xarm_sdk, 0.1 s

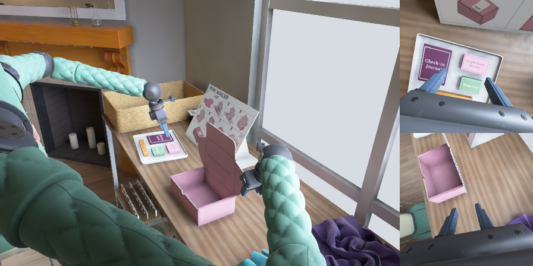R 715 -174 171, 9 53 -85, 98 -18 -1, 40. L 711 487 105, 23 -4 -97, -17 -99 0, 88. Base. Camera 157 -824 796, 44 78 -45, 87 -50 0
right.set_servo_cartesian([715.2, -173.6, 170.9, -179.6, -32.3, 79.4])
right.set_gripper_position(312)
left.set_servo_cartesian([711.5, 486.7, 105.1, 180.0, -13.6, -9.7])
left.set_gripper_position(683)
base.move(0.0, 0.0, 0.0)

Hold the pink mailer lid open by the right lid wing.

right.set_servo_cartesian([729.5, -145.3, 172.4, -179.5, -32.3, 88.4])
right.set_gripper_position(265)
left.set_servo_cartesian([722.2, 550.1, 95.4, 180.0, -11.0, -11.2])
left.set_gripper_position(729)
base.move(0.0, 0.1, 0.0)
